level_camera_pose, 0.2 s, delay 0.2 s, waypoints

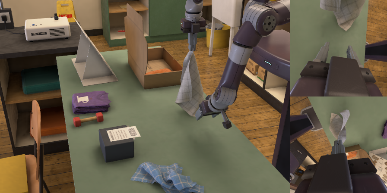R 194 512 1421, 1 100 1, -99 1 -15, 2. L 240 736 1234, -16 75 64, 96 -2 26, 59. Base. Camera 815, 0 47 89, 100 1 0
R549628605501600501401501485002 L560684559484575564596498526059 B500500500

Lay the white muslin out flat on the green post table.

R551627606501600501400501504004 L559682561484576564597498526059
